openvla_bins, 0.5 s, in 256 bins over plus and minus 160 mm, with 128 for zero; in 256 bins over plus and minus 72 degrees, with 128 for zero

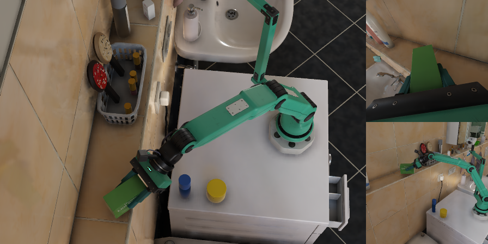R -153 200 1530, -70 68 20, -60 -72 36, 49. Camera 1969, -1 -44 -90

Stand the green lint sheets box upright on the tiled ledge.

115 135 130 128 128 129 108
